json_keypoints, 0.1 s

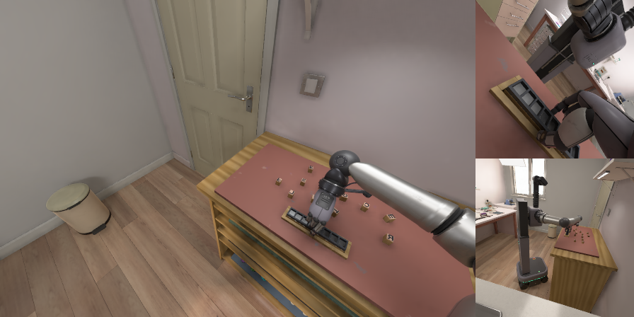R 382 -231 893, 0 1 -100, -77 63 1, 22, tips 13 15 104, 13 62 105, 5 38 52, -8 36 47. Base. Head 0 40. Camera 136 -2 1363, 76 0 -64, 0 -100 0
{"arm": {"points": [382.5, -232.3, 1013.1, 398.6, -244.2, 892.9, 366.1, -217.8, 893.2], "thumb": [12.8, 15.3, 104.3], "index": [12.8, 61.6, 105.3], "middle": [5.0, 37.9, 52.5], "ring": [-8.4, 36.0, 46.6]}, "base": [0.0, 0.0, 0.000], "head": [0.000, 0.699]}

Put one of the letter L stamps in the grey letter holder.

{"arm": {"points": [382.0, -232.2, 1020.4, 404.1, -249.1, 900.2, 359.6, -212.8, 900.6], "thumb": [12.8, 4.3, 104.3], "index": [12.8, 74.6, 105.3], "middle": [5.0, 35.9, 58.5], "ring": [-8.4, 35.0, 50.6]}, "head": [0.001, 0.700]}
